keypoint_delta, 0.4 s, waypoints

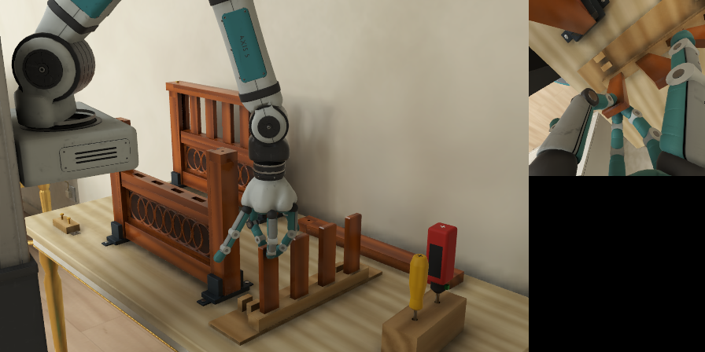R 6 485 1076, 0 100 0, 67 0 -74, 8, tips 0 -13 145, 104 -34 137, 6 10 146, -6 10 145, -99 -32 140. Base. Camera 650, 0 30 95, 100 1 0

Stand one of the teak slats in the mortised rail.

R499425504495500501507500497t500529477i491503506m487477480r514478481l499500499
